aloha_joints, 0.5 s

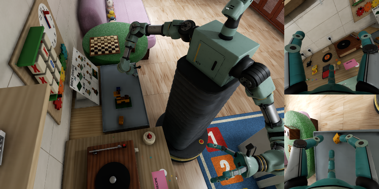R joints 56 65 -105 88 107 -103 35, 234 -542 82, -58 -31 -75, 66 35 -66, 50, tips 0 -33 147, 28 16 147, -28 16 146. L joints -17 44 39 122 -91 55 -142, 449 378 449, 84 -53 -7, -53 -85 3, 142, tips 0 82 147, 71 -41 147, -71 -41 147. Torso joints 472. Base. Camera 802 335 1138, -36 -47 -80, -82 57 3
[-0.291, 0.774, 0.672, 2.121, -1.583, 0.956, -2.487, 1.00, 0.000, 0.082, 0.147, 0.071, -0.041, 0.147, -0.071, -0.041, 0.147, 0.977, 1.137, -1.829, 1.529, 1.872, -1.801, 0.615, 0.35, 0.000, -0.033, 0.147, 0.028, 0.016, 0.147, -0.028, 0.016, 0.146, 0.472, 0.000, 0.000, 0.000]

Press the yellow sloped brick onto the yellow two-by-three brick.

[-0.291, 0.774, 0.673, 2.121, -1.583, 0.956, -2.487, 1.00, 0.000, 0.082, 0.147, 0.071, -0.041, 0.147, -0.071, -0.041, 0.147, 0.941, 1.124, -1.822, 1.482, 1.854, -1.752, 0.582, 0.35, 0.000, -0.033, 0.147, 0.029, 0.016, 0.147, -0.028, 0.016, 0.146, 0.472, 0.000, 0.000, 0.000]
